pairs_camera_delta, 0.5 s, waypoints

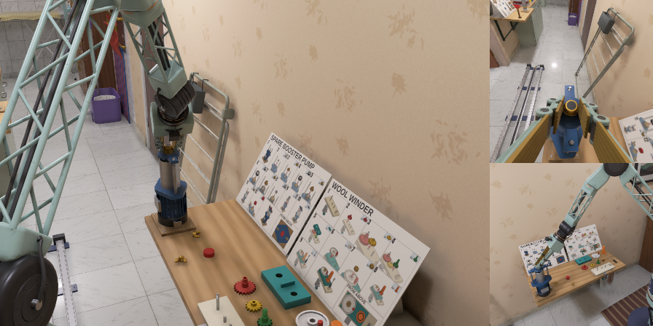R -256 -61 1656, -20 36 91, 96 -11 25, 33. Base. Camera 913, 0 -92 -40

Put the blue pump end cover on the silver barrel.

position x=+1 y=+10 z=+5 grip=-8 | base forward=+0 left=+0 turn_left=+0.0
